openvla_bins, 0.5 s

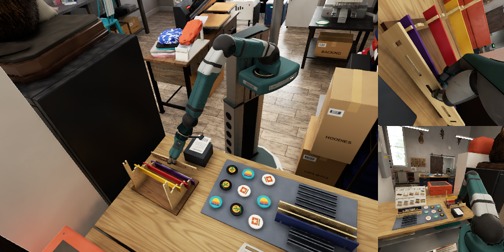R -78 175 1148, -22 60 77, -45 64 -62, 1, tips 15 40 123, 23 56 125, 6 56 124. Base. Camera 1845, -13 -72 -68

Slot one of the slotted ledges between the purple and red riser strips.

119 119 90 84 121 161 0 127 124 129 129 130 129 128 130 129 128 128 128
